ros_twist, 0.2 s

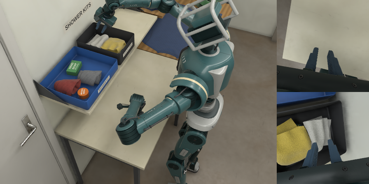R 645 -54 1264, 43 1 -90, 90 0 43, 26. L 313 241 929, 13 1 -99, 8 -100 0, 24. Base. Camera -107 1062 2255, 28 -59 -76, -91 -41 -1

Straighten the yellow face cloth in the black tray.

right_twist: {linear: {x: -0.008, y: -0.007, z: -0.036}, angular: {x: 0.00, y: 0.10, z: 0.00}}
right_gripper: {position: 0.036}
left_twist: {linear: {x: 0.000, y: 0.000, z: 0.000}, angular: {x: 0.00, y: 0.00, z: 0.00}}
left_gripper: {position: 0.024}
cmd_vel: {linear: {x: 0.000, y: 0.000}, angular: {z: 0.00}}
